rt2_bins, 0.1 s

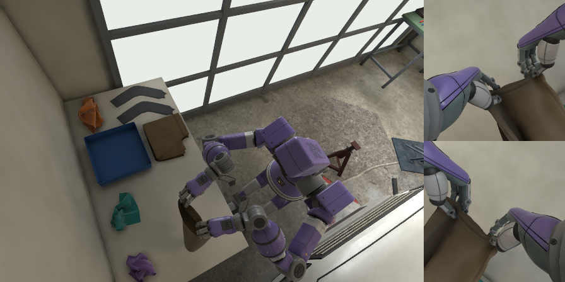R 567 -132 492, 57 11 -81, 81 6 58, 0, tips 17 46 121, 26 57 126, 3 53 124, -13 50 122. L 572 -13 496, 53 -22 -82, -79 23 -58, 0, tips 22 -44 123, 31 -58 126, 4 -53 124, -12 -51 121. Base. Camera 729 39 1469, -36 -32 -87, -83 54 15

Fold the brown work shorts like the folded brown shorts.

0 128 128 128 128 128 128 255 128 128 128 128 128 128 128 128 128 128 128 128 128 128 128 128 128 128 255 128 128 128 128 128 128 128 128 128 128 128 128 128 128 128
